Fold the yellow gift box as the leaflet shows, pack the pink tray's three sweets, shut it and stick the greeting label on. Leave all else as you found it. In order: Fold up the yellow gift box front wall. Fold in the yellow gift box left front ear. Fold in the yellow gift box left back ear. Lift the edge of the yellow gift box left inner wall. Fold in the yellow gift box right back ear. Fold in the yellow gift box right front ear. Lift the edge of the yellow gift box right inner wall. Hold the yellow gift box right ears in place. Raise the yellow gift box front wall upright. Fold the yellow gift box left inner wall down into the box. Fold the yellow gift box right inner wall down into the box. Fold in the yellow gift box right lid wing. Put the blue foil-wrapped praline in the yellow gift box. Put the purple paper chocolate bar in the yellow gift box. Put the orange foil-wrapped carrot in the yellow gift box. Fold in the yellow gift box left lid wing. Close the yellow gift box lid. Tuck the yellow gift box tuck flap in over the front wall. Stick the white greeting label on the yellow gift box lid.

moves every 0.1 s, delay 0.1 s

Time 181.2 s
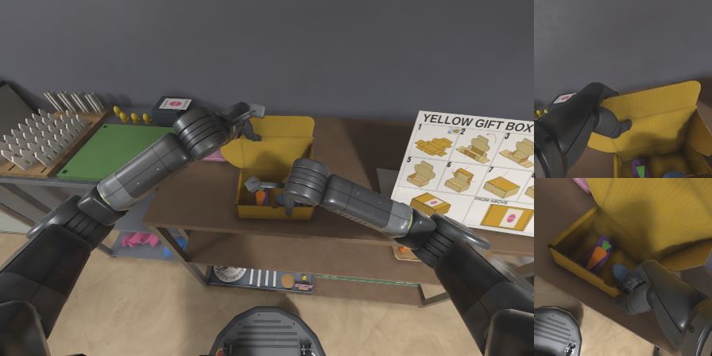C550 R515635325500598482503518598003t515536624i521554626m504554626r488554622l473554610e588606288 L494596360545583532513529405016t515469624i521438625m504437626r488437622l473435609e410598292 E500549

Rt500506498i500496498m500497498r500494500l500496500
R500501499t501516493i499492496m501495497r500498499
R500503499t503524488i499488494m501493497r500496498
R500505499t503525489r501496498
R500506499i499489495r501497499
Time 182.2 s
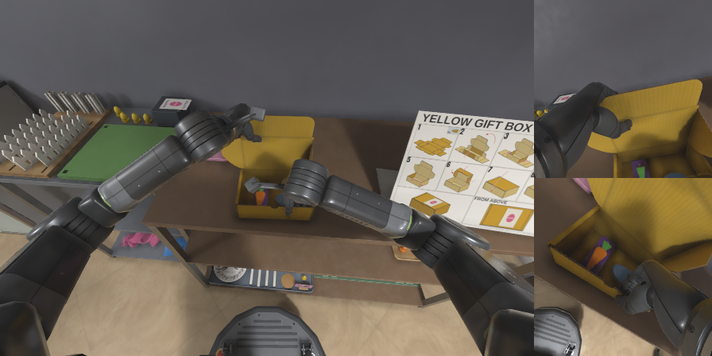C550 R515635326500599483503517599000t515538624i520550625m504551625r488550622l473549610e588606288 L494596361545582535514532406017t515469625i521438625m504437626r488437622l473435609e410599292 E500549

L501500511517497499500
L501501513518497499500t500497499
L501503514518498499500
L501506516518498499500t500494499i500501500e503515488
L501508517518498499500t500492499
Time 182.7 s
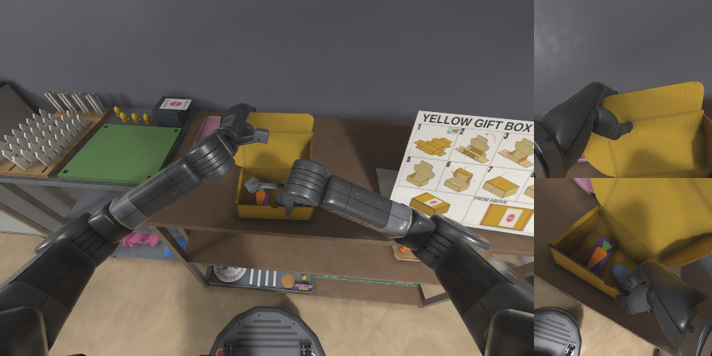C550 R515635326500599483503517599000t515538624i520551625m504551625r488550622l473549610e588606289 L494596368544569558518556419022t515474625i521436625m504437626r488437622l473435609e411606287 E500549

L501510517519498499500t500493499m500502500r500503500l500503500
L501511517518498499500t500490498i500504499m500503499r500505500l500505500
L501510512513499499500t500489497r500505500
Rr500496498 Lt500492498i500503499
L499499499497500500500t499496499i500501500
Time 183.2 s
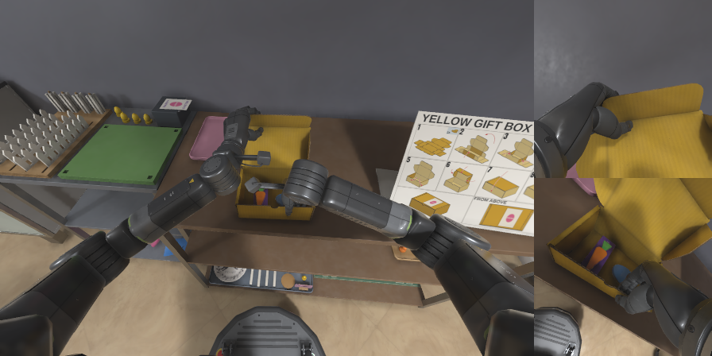C550 R515635326500599483503517599000t515538624i520551625m504551625r488550622l473549610e588606289 L494599375543550575521575438016t516470625i521438625m504440625r488441622l472440609e415614281 E500549

L499495493489500500500m500499500
L499493489484500501500
L500493486482501501500t499499500
L500494482482501501500t499501500i500501500e491481514
L500494478483502501500i500499500
